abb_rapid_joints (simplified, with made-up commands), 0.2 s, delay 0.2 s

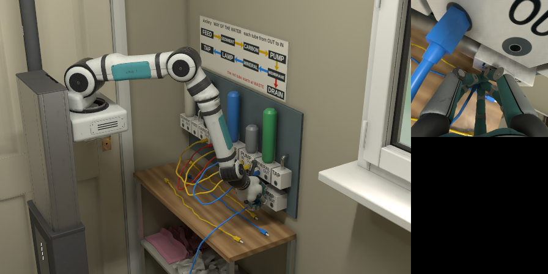R joints 43 73 89 100 36 -22, 599 -298 907, 65 19 -74, -26 -85 -45, 9, tips 0 -7 140, 11 -3 142, 3 12 143, -7 16 145, -11 -8 143. Torso joints 935. Base. Camera -577 -1835 1956, 48 79 -38, 85 -52 -1
MoveAbsJ [42.5,73.5,88.7,100.5,36.0,-21.6], v10, fine, tool0;
g_MoveTo 9.2;
Set_thumb [0.0,-7.1,140.3];
Set_index [10.6,-2.7,142.4];
Set_middle [2.5,12.5,143.1];
Set_ring [-7.4,16.4,145.2];
Set_little [-10.6,-8.2,143.1];
Set_torso [935.3];
Set_base [0.0,0.0,0.0];

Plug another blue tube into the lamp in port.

MoveAbsJ [42.1,73.8,87.7,100.1,35.9,-20.8], v20, fine, tool0;
g_MoveTo 21.6;
Set_thumb [0.0,11.3,125.9];
Set_index [-18.2,6.9,114.6];
Set_middle [-13.4,-18.2,112.7];
Set_ring [12.8,-18.4,111.3];
Set_little [20.5,8.7,112.1];
Set_base [-0.1,0.0,0.0];
